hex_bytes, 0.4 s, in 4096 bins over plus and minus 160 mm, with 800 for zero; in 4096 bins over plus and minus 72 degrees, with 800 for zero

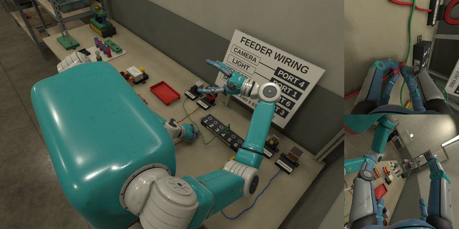R 142 486 619, -84 7 53, 50 -24 83, 126, tips 0 -73 123, 72 0 123, 0 72 123, -72 0 123. L 124 882 657, 62 64 46, -5 -55 84, 6, tips 0 4 121, 17 0 121, 0 -16 121, -5 0 123. Base. Camera 902, 0 75 66, 100 -1 0

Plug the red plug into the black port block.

8008008008008008000008008008008008008008008008008008008007608AB6F483B79E67FFFF80084C84886880086080079885E7A4800876800800800
